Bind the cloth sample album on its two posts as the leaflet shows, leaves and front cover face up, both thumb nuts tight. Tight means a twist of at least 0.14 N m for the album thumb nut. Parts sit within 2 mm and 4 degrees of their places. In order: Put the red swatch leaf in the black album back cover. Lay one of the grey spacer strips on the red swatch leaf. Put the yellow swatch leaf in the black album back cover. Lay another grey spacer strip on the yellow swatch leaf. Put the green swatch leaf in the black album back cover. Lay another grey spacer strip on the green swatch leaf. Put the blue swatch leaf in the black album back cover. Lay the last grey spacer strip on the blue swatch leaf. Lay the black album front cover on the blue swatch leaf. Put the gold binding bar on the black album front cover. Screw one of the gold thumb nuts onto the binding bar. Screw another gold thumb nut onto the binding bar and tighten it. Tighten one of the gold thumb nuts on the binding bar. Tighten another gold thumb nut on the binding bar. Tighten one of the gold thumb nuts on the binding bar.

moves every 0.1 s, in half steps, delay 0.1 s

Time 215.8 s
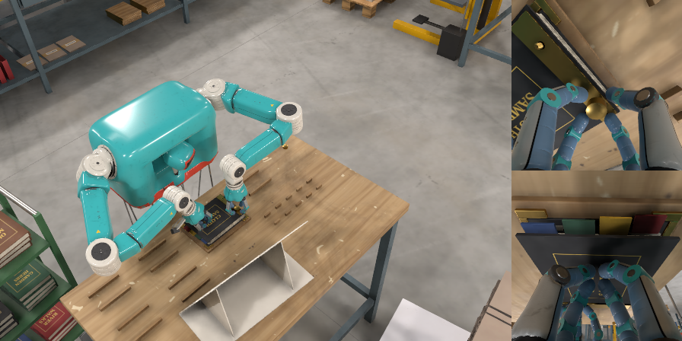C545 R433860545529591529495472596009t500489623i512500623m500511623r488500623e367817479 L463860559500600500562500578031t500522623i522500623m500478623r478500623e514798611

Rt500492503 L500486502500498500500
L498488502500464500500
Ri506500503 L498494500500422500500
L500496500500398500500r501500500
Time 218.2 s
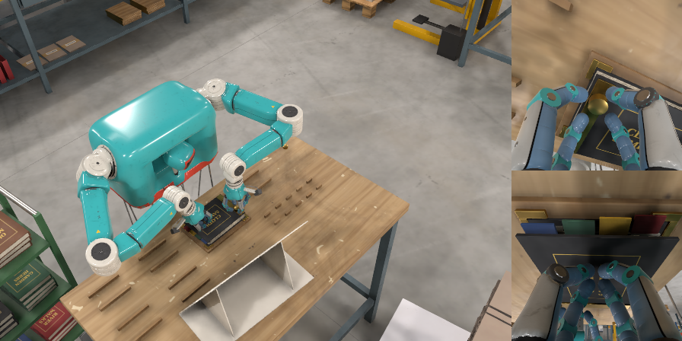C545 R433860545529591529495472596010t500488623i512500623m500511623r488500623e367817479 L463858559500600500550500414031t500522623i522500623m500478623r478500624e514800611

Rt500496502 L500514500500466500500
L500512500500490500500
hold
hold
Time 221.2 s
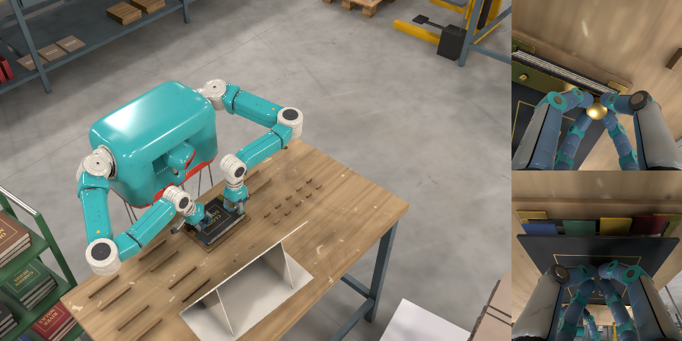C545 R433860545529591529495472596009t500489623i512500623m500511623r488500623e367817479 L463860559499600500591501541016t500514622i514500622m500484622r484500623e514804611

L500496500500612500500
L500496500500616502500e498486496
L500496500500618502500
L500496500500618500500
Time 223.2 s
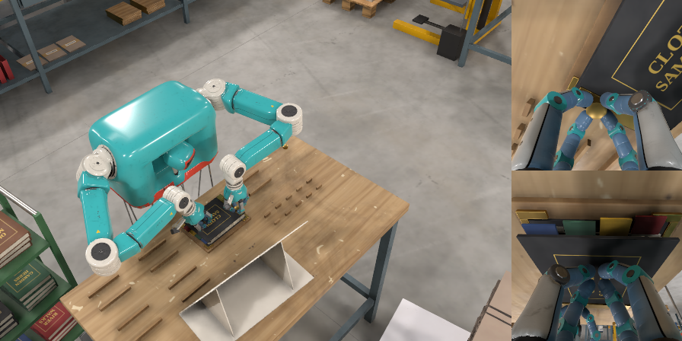C545 R433860545529591529495472596009t500489623i512500623m500511623r488500623e367817479 L463860559500600500413500451016t500514622i515500622m500485622r485500622e514799611

L498496500500580500500
Ri505500502 L498496500500598500500
L500494500500604502500
Rt500495502 L500494502500606502500
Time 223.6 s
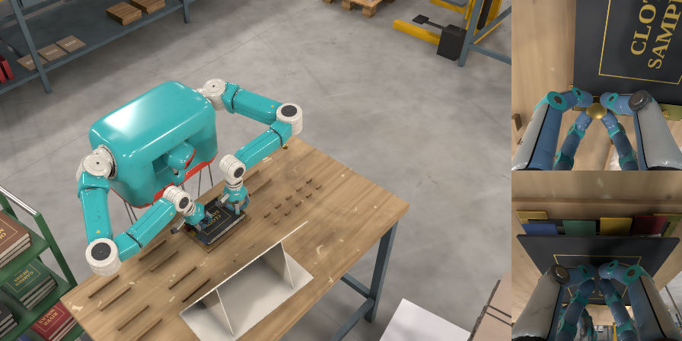C545 R433860545529591528495472596009t500489623i512500623m500511623r488500623e367817479 L463860559500600500400500497016t500514622i515500622m500484622r485500622e514799610

L500494502500606502500
L498496502500608500500e500490500
L500496500500608500500
L500494500500606500500
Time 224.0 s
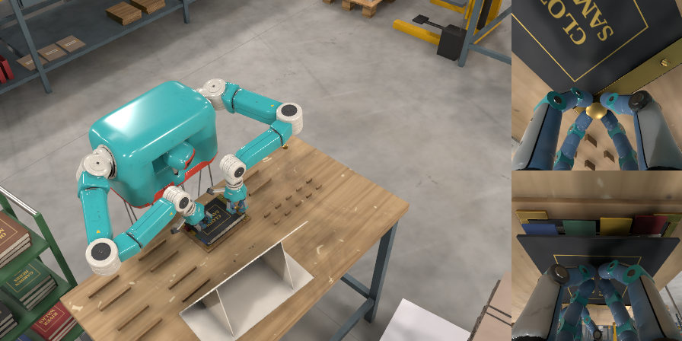C545 R433860545529591529495472596009t500489623i512500623m500511623r488500623e367817479 L463860559500600500428500569016t500514622i515500622m500484622r485500622e514798611

L500494502500606502500
Ri505500503 L500494500500608502500
L500494500500608500500
L500494500500606500500
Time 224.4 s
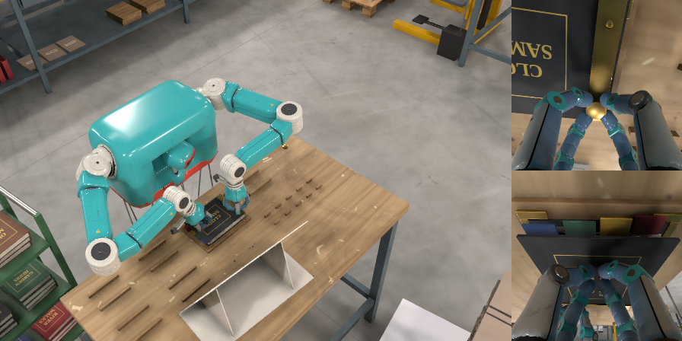C545 R433860545529591529495472596009t500489623i512500623m500511623r488500623e367817479 L463860559499600500498500600016t500514622i515500622m500485622r485500622e514797611

L500494500500600500500
L500494500500566500500
L498494500500528500500
hold
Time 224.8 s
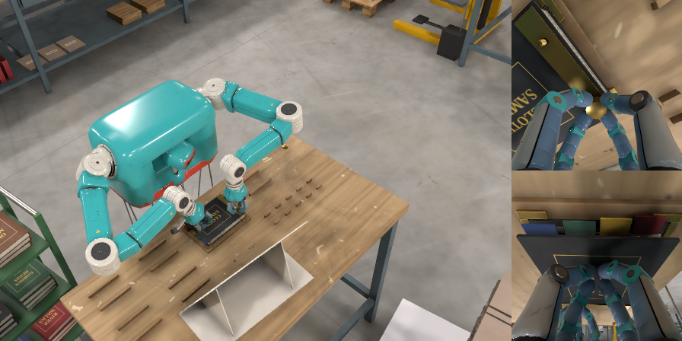C545 R433860545529591529495472596009t500489623i512500623m500511623r488500623e367817479 L463860559500600500560500580016t500514622i515500622m500485622r485500622e514797611

hold
hold
hold
hold
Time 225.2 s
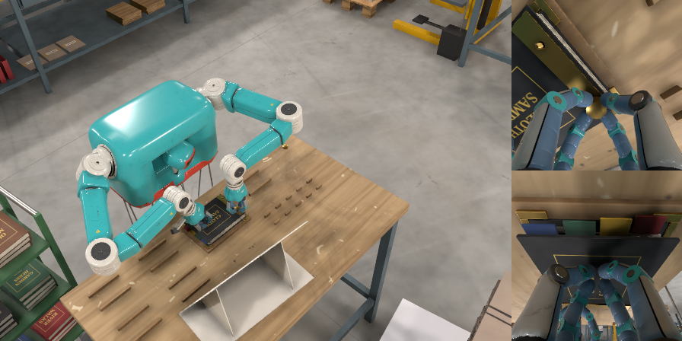C545 R433860545529591529495472596009t500489623i512500623m500511623r488500623e367817479 L463860559500600500563500578016t500514622i515500622m500485622r485500622e514797611

L498492502
hold
hold
L498490500
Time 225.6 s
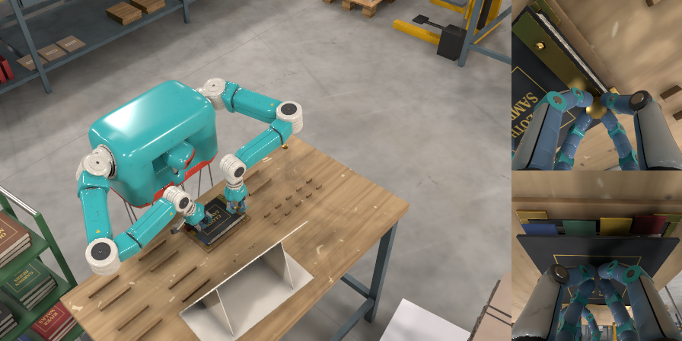C545 R433860545529591529495472596009t500489623i512500623m500511623r488500623e367817479 L463860559500600500562500578016t500514622i515500622m500485622r485500622e514797611

L498488500
Rt500495503 Lt500489494i484500492m500517491r519500489
Lt500490495i486500493m500516492r518500490
Lt500488494i483500491m500518490r520500488
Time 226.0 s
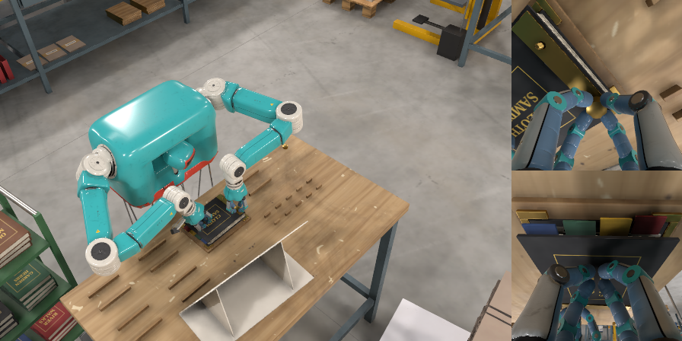C545 R433860545529591529495472596009t500489623i512500623m500511623r488500623e367817479 L463859559500600500562500578016t500515622i515500622m500485622r485500622e514796611

Lt500486492i481500489m500520488r523500486
Lt500488493i484501491m500518490r520500488
Lt500487493i482501490m500519489r522501487
Lt500486492i481501489m500521487r523501485
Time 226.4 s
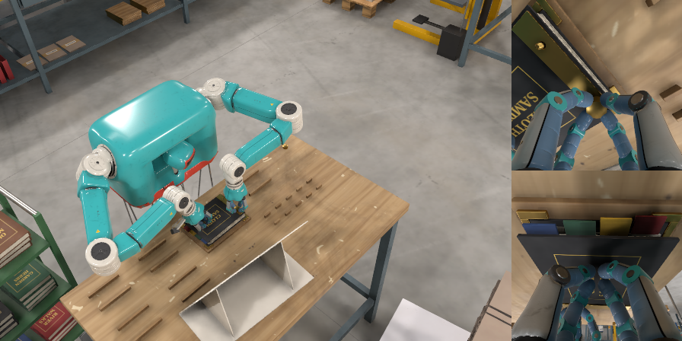C545 R433860545529591529495472596009t500489623i512500623m500511623r488500623e367817479 L463859559500600500562500578016t500514622i515500622m500485622r485500622e514796611

L500494502
L500496502t500489494i485500492m500516491r518500490
Rt500494502 Lt500496499i495500498m500506498r506500498
Lt500501500i501500500m500499500r499500500
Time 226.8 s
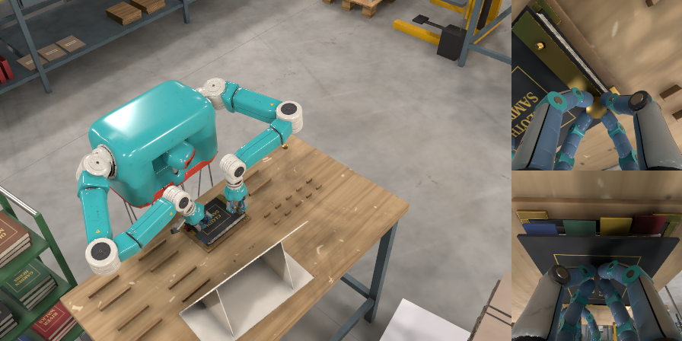C545 R433860545529591528495472596009t500489623i512500623m500511623r488500623e367817479 L463859559500600500562500578016t500514622i515500622m500485622r485500622e514796611

L498494500t500502500i502500500m500498500r498500500
Ri506500502 Lt500503499i503500499m500497499r497500499
Lt500503499i503500499m500497499r497500499
Lm500498500
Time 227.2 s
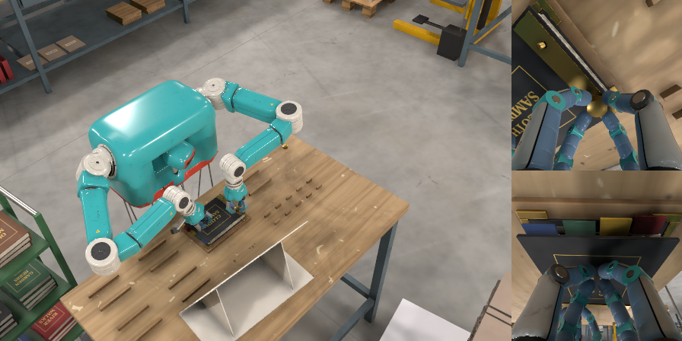C545 R433860545529591529495472596009t500489623i512500623m500511623r488500623e367817479 L463859559500600500562500578021t500517622i517500622m500482622r482500623e514796611

L500498502t500502501i503500501m500498501r497500501
Lt500502501m500498501
L500492502t500502501i502500501m500498501
L498486502500492500500t500502501i502500501r499500500
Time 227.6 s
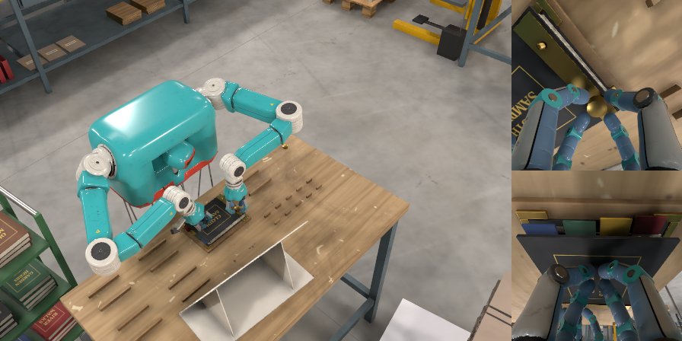C545 R433860545529591529495472596009t500489623i512500623m500511623r488500623e367817479 L463859559500600500562500578027t500520622i520500622m500480622r479500623e514796611

L498488500500456500500r499500500
L500494500500416500500
L500496500500396498500m500499500e502494502
L500496502500390498500
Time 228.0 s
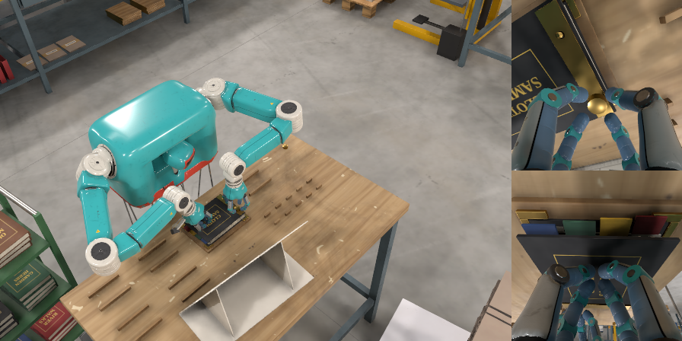C545 R433860545529591528495472596009t500489623i512500623m500511623r488500623e367817479 L463858559499600500535500594030t500522623i522500623m500479623r478500623e514796611

L500496500500388500500
L500498500500388500500
L500498500500388498500
L498498500500388498500
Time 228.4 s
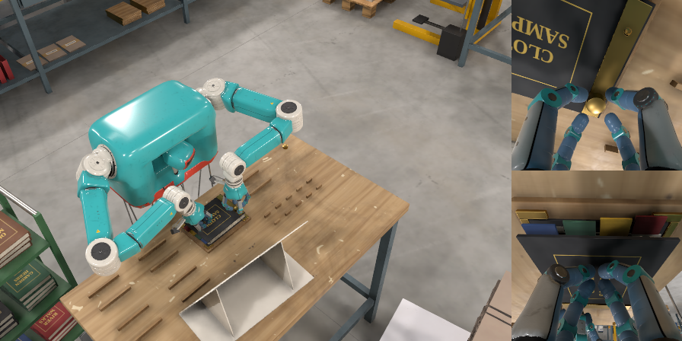C545 R433860545529591528495472596009t500489623i512500623m500511623r488500623e367817479 L463858559499600500455500590030t500522623i522500623m500478623r478500623e514795611

L498496500500388500500
Ri506500503 L500496502500386500500
L500496502500386498500
L500498500500388498500
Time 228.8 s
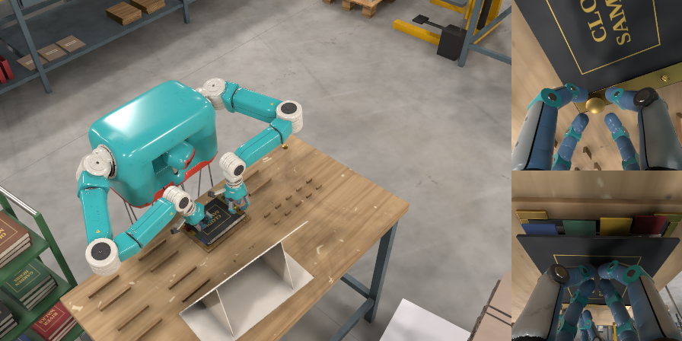C545 R433860545529591529495472596009t500489623i512500623m500511623r488500623e367817479 L463858559499600500404499527030t500522623i522500623m500478623r478500623e514796611

L498498500500388498500
Rt500495503 L500498500500388500500
L500496500500388500500e500496500
L500496502500388498500
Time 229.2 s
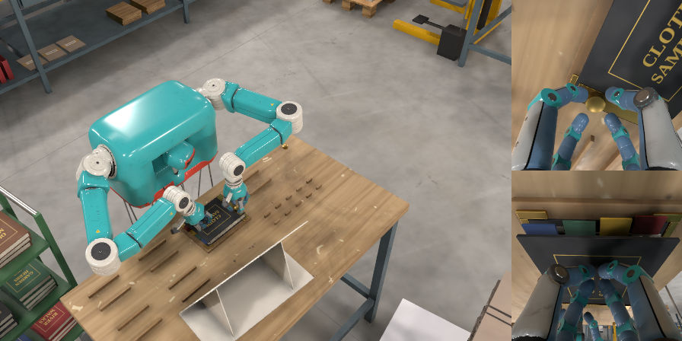C545 R433860545529591529495472596009t500489623i512500623m500511623r488500623e367817479 L463858559500600500415500447030t500522623i522500623m500478623r478500623e514797611

L500496502500388498500
L500496500500388498500
L498498500500388498500
L498498500500386500500
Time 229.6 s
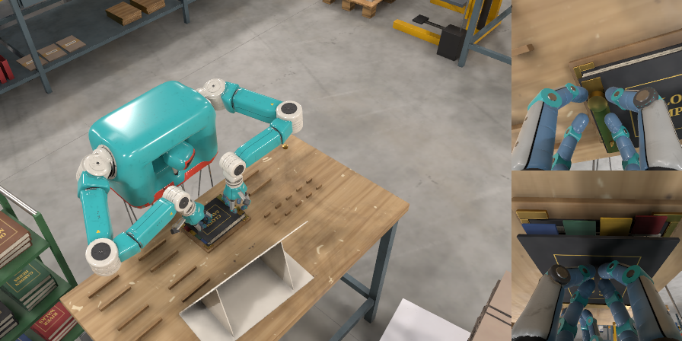C545 R433860545529591528495472596009t500489623i512500623m500511623r488500623e367817479 L463858559500600500481500402030t500522623i522500623m500478623r478500623e514797611

L500498500500386500500
Rt500494502 L500496500500388498500
L498496500500388498500
L498496500500388498500
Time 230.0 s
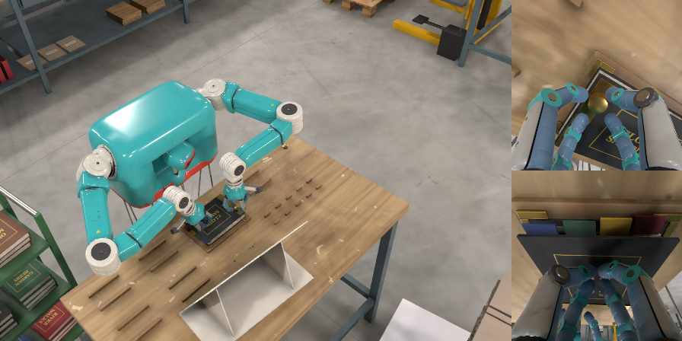C545 R433860545529591529495472596009t500489623i512500623m500511623r488500623e367817479 L463858559500600500568500427030t500522623i522500623m500478623r478500623e514798611

L500496502500388500500
L500498500500388500500
L500502500500388498500
L500506500500394498500t500495500i496500500m500504500r504500500
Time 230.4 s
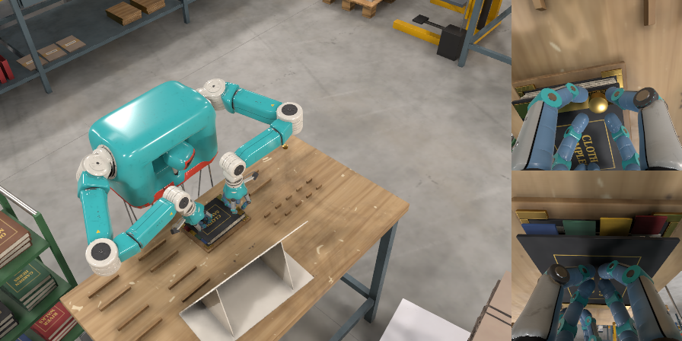C545 R433860545529591529495472596009t500489623i512500623m500511623r488500623e367817479 L463858559499600500600501490030t500522623i522500623m500478623r478500623e514798611

L500504502500430500500i495500500m500505500r505500500
L498500502500472500500t500494500i495500500r505500500
L498498500500494500500t500496500i495500500m500505500r505500500
Lt500498499i497500499m500503499r503500499
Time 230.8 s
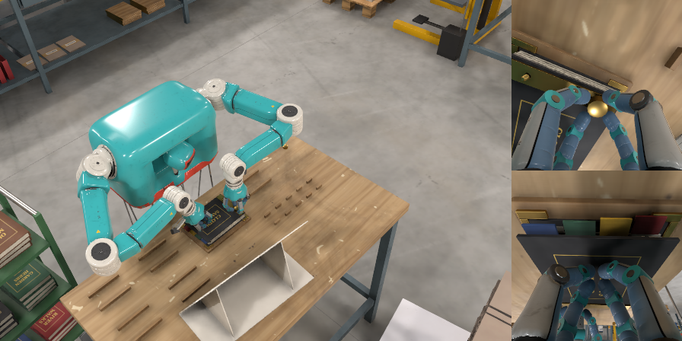C545 R433860545529591529495472596009t500488623i512500623m500511623r488500623e367817479 L463859559500600500591500541022t500517623i518500623m500482623r481500623e514800611

Lt500494496i492500496m500508496r510500495
Lt500492496i490500495m500510495r512500494
Lt500492496i490500495m500510495r512500494
Lt500491495i489500494m500511494r513500493
Lr514500493
hold
Lt500490495i489500494m500512494r515500492
Li488500494m500513494r516500492
L500496500500522500500i487500493m500513493r517500491
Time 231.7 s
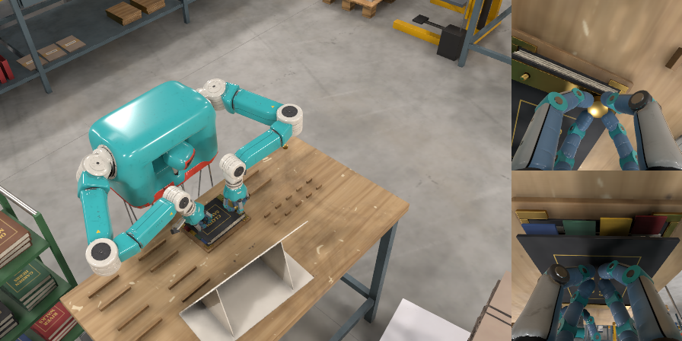C545 R433860545529591529495472596009t500489623i512500623m500511623r488500623e367817479 L463859559500600500591500541017t500515622i514500622m500485622r484500623e514800611

Rt500495503 L500496502500564500500
L500496502500596500500
L502496502500610502500
Ri507500502 L502496500500612502500e500488500
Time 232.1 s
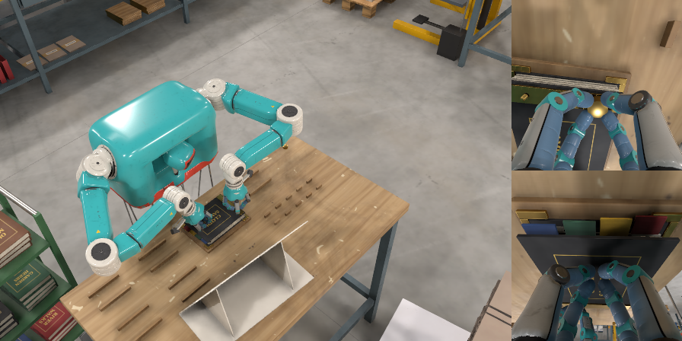C545 R433860545529591529495472596009t500489623i512500623m500511623r488500623e367817479 L463859559500600500600500502016t500515622i514500622m500485622r484500623e514800611

L502496500500612500500t500489495i487501493m500514493
L502496500500612500500i488501494m500513494
L502496500500614502500t500490495i488501494
Rt500494502 L502496500500614502500i488501494r516501492
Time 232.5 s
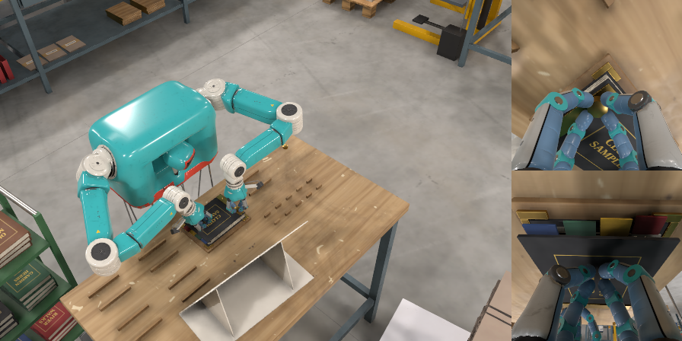C545 R433860545529591528495472596009t500489623i512500623m500511623r488500623e367817479 L463859559500600500569500428016t500515622i514500622m500485622r484500623e514798611

Ri506500503 L500496500500612500500i489501494r515501492
L500496500500612500500t500489494i487501493m499514492r517501490
Ri505500503 L500496498500612502500t500488493i485501492m499516491r519501489
L500496498500612502500t500490495i488501494m499514493r517501491e502490502
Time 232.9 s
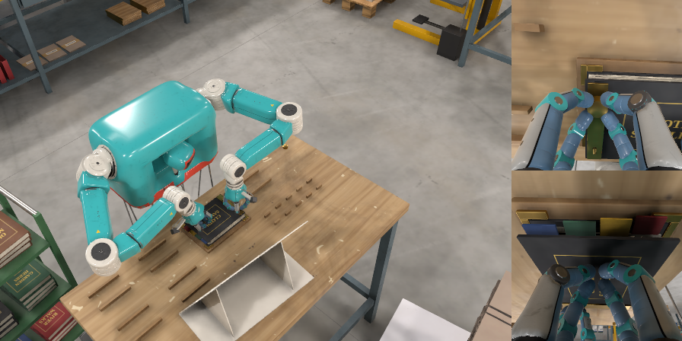C545 R433860545529591529495472596009t500489623i512500623m500511623r488500623e367817479 L463859559500600500493500400016t500515622i514500622m500485622r484500623e514798611

Rt500494503 L500496498498612502500t500488494i486501492m499516491r519501490
L500496498500614500500t500490495i488501494m499514493r517501491
L500496498500614500500t500488493i486501492m499516491r519501489
L498496498500612502500t500487493i484501491m499518490r521501488
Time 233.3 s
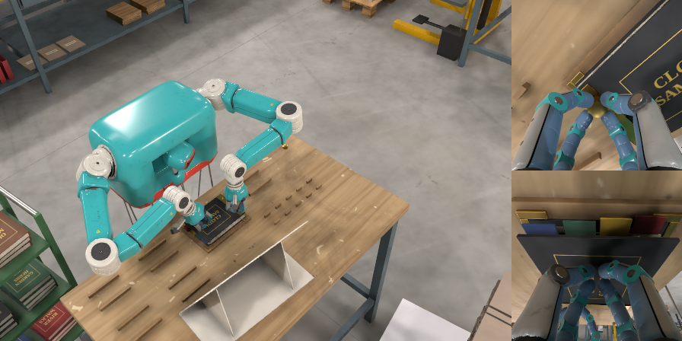C545 R433860545529591529495472596009t500489623i512500623m500511623r488500623e367817479 L463859559500600500421500438016t500515622i514500622m500485622r484500623e514797610

L498496500500612502500i484501491m499518490r521501488
L498496500500612502500i484501491m499518490r521501488
L498496500500614502500t500489494i487501493m499514492r518501490e500492500
L498496500500614502500t500491495i491501495m499511494r515501492
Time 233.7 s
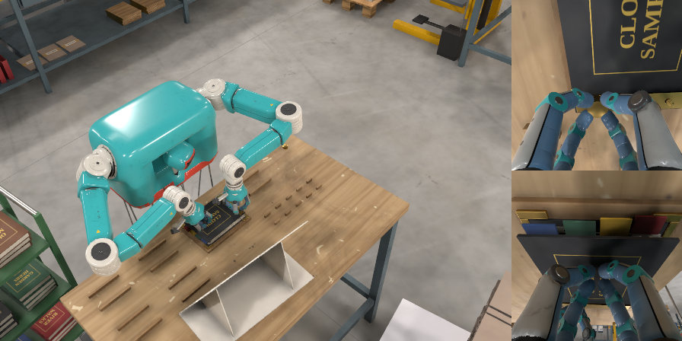C545 R433860545529591529495472596009t500489623i512500623m500511623r488500623e367817479 L463859559500600500401500516016t500515622i514500622m500485622r484500622e514797610

L498496500498612500500i491501495m499511494r515501492
Rt500494502 L498496500498612502500i490501495m499512494r515501492
L498496500500612502500t500488494i487501493m499514492r518501490
L498496500500612500500t500486493i484501492m499517491r521501488
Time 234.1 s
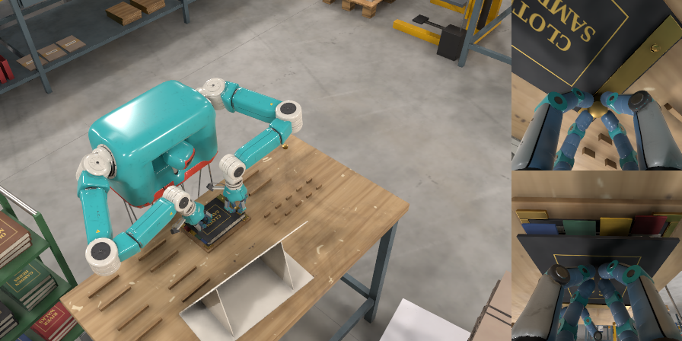C545 R433860545529591528495472596009t500489623i512500623m500511623r488500623e367817479 L463859559500600500446500584017t500515622i514500622m500485622r484500622e514796610

L498496502500614500500t500485491i482501489m499519488r523501486
L498496502500614502500i482501490m499519489r523501486
L498496502500612502500i483501490m499519489r522501486
L498494500500588500500t500490495i489501495m499512494r516501492e498490496
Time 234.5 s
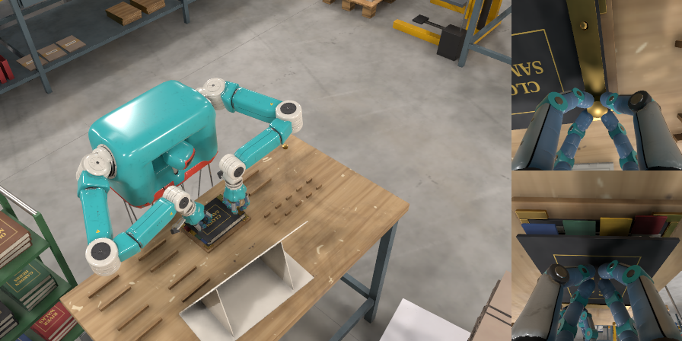C545 R433860545529591529495472596010t500488623i512500623m500511623r488500623e367817479 L463859559500600500525500597016t500515622i514500621m500485622r484500622e514796610

L498494500500548500500t500488494i487501493m499515492r518501490
L498494500500516500500t500486492i484501491m499517490r521501487
Lt500484491i482501489m499519489r523501486
L498496500500500500500t500487493i485501492m499516492r519501489
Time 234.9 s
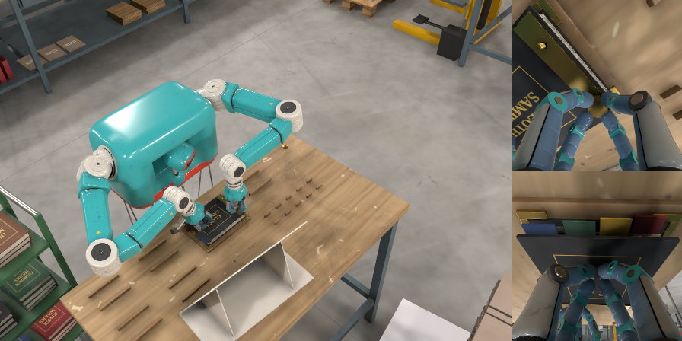C545 R433860545529591529495472596010t500488623i512500623m500511623r488500623e367818479 L463859559500600500563500578016t500515622i514500622m500485622r484500622e514795610

Lt500489494i488502494m499513493r517502491
Lt500487493i486502492m499515492r519502489
Lt500493497i492501496m499508496r510501495
Lt500499500i499500500m500501500r501500500
Rt500495503 Lt500501500i501500500m500499500r499500500
Lt500502500i503500500m500497500r498500500
Lt500503499i504500499m500496499r497500499
Li503500500m500497500
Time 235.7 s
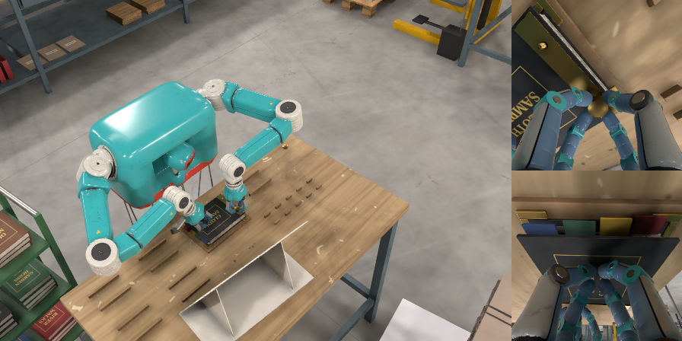C545 R433860545529591529495472596009t500489623i512500623m500511623r488500623e367818479 L462859559500600500563500578021t500518623i516500622m500483622r481500623e514795610

Li502500500m500499500
Lt500502501i503500501m500499501r499500501
L500494502t500502501i503500501m500498501r499500501
L502488502t500502501i503500501r499500501
L502486502500476500500m500498501r499500500
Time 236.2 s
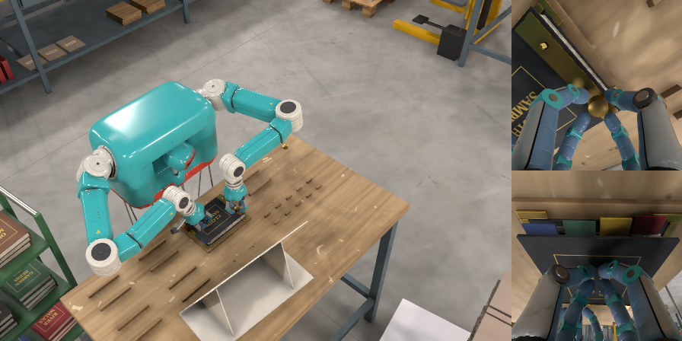C545 R433860545529591529495472596009t500489623i512500623m500511623r488500623e367818479 L462859559500600500563500578027t500521623i520500623m500480622r479500623e514794610

L500490500500436500500t500501500r499500500
L500494500500404498500
L500496500500392498500m500499500
L500498500500388500500
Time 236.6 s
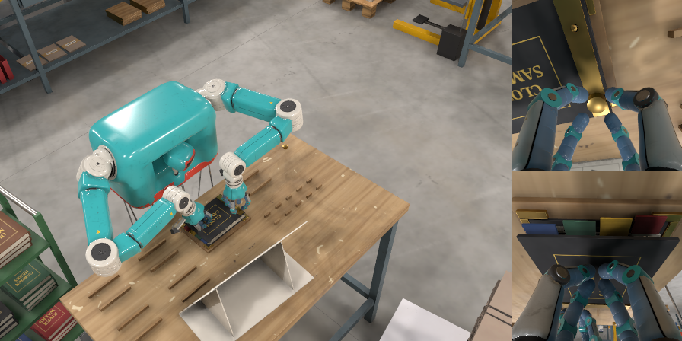C545 R433860545529591529495472596009t500489623i512500623m500511623r488500623e367818479 L463858559500600500516500599030t500522623i521500623m500479623r478500623e514794610

L500498500500388500500i501500500
L500498502500388498500
L498496502500388498500
L498496500500386500500
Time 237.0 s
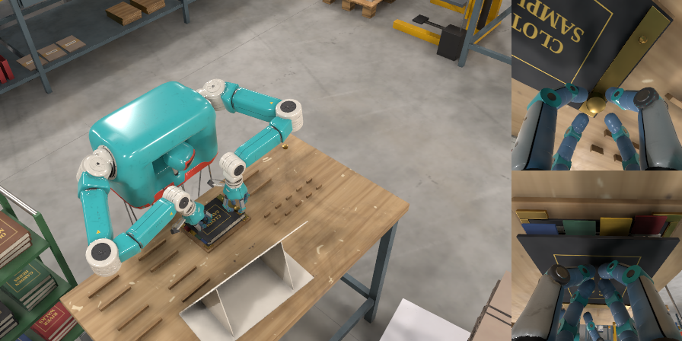C545 R433860545529591529495472596009t500489623i512500623m500511623r488500623e367818479 L463858559500600500439500579030t500522623i522500623m500478623r478500623e514794610

L500498500500386500500
L500498500500388498500
Rt500494502 L500496500500388498500
L500496500500388500500
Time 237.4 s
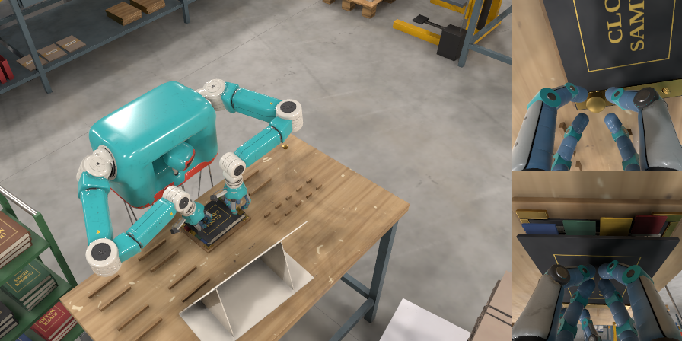C545 R433860545529591529495472596009t500489623i512500623m500511623r488500623e367818479 L463858559500600500400500508030t500522623i522500623m500478623r478500623e514794610

L500498502500388500500
L500498502500388498500
L498496500500388498500
L498496500500388498500
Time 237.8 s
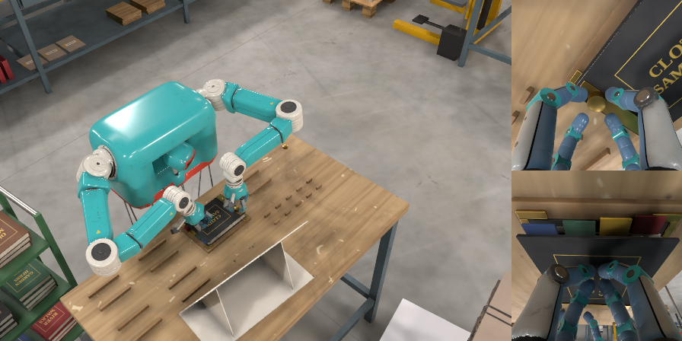C545 R433860545529591529495472596010t500488623i512500623m500511623r488500623e367818479 L463858559500600500427500432030t500522623i522500623m500478623r478500623e514795611

Rt500495502 L500498500500386500500
L500498500500386500500
L500496500500388498500
L498496500500388498500
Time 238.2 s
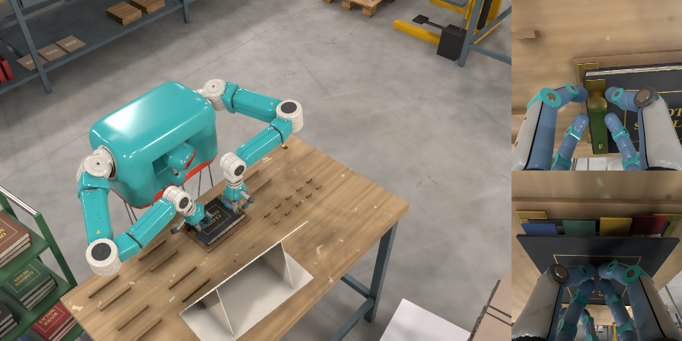C545 R433860545529591529495472596010t500488623i512500623m500511623r488500623e367818479 L463858559499600500502500400030t500522623i522500623m500478623r478500623e514795611

L498496500500388498500
Ri506500502 L500496502500388498500
L500496500500388498500e500494500
Rt500495503 L500498500500388500500
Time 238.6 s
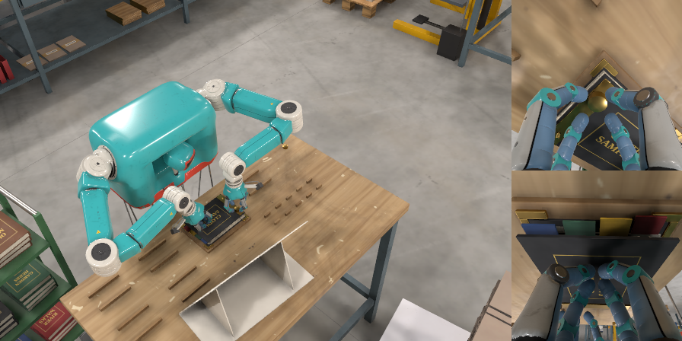C545 R433860545529591529495472596010t500488623i512500623m500511623r488500623e367818479 L463858559500600500575500434030t500522623i522500623m500478623r478500623e514796611

L498498500500388500500
L500500502500386500500
L500504500500388498500
L500506500500412498500t500495500i496500500m500505500r505500500
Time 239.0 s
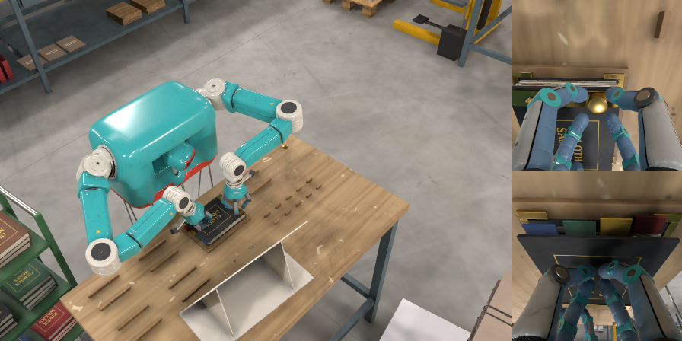C545 R433860545529591529495472596009t500489623i512500623m500511623r488500623e367817479 L463858559499600500599501511030t500522623i522500623m500478623r478500623e514795611

L500504500500452500500
Ri505500503 Lt500495500i496500500m500505500
Lt500496500i495500500m500505500r505500500
L498498500500500500500
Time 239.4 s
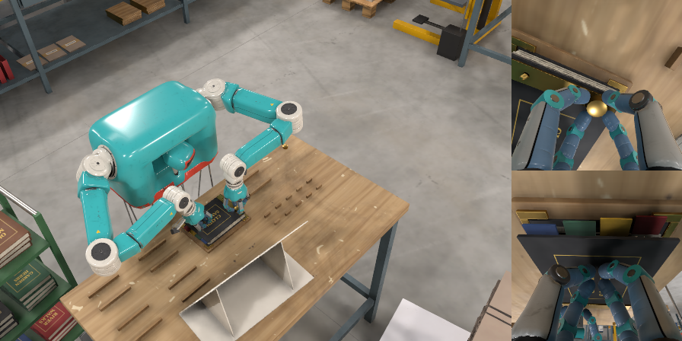C545 R433860545529591528495472596009t500489623i512500623m500511623r488500623e367817479 L463859559500600500591501541021t500517623i519500623m500482623r482500623e514797611

Lt500496498i496500498m500505498r505500498
Lt500491495i489500494m500513493r512500493
Lt500490494i488500493m500514492r514500492
Lt500492496i491500495m500511494r511500494
Rt500494502
Lt500491496i490500495m500512494r512500494
Lt500491495m500513493r513500493
Li489500495
L500498502
hold
Lt500490495i488500494m500514493r514500493
Lm500514492
hold
L500498502500506500500t500487493i485501492m500518490r518501490
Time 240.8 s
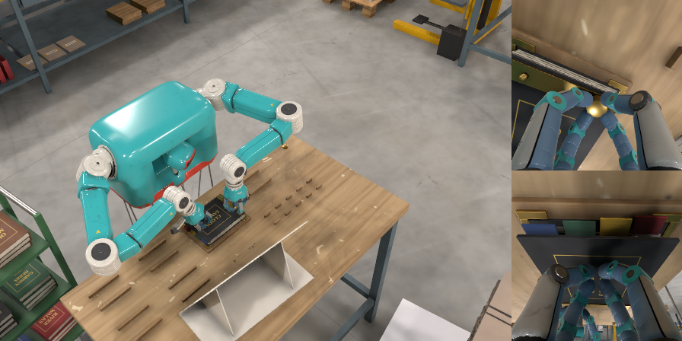C545 R433860545529591529495472596009t500488623i512500623m500511623r488500623e367817479 L463859559500600500591501541016t500515622i515500622m500485622r485500622e514797611

L500498502500544500500t500486492i483501490m500520488r520501488
Ri506500502 L498498502500584500500t500485491i482501489m500521487r521501487
L498498502500606500500t500485492i482501490r521501488
L498498502500612500500r521501487
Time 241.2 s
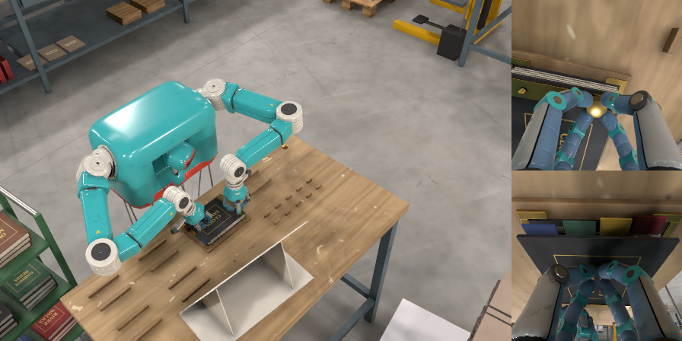C545 R433860545529591529495472596009t500489623i512500623m500511623r488500623e367817479 L463860559500600500599500511016t500515622i515500621m500485622r485500622e514797611

L498498502500614502500t500484491i481501489m500522487r522501487e500492500
L498498502502614502500i481501489r522501487
L500498502500614500500i481501489r522501487
Ri506500503 L500498502500616500500i481501489m500521487r522501487
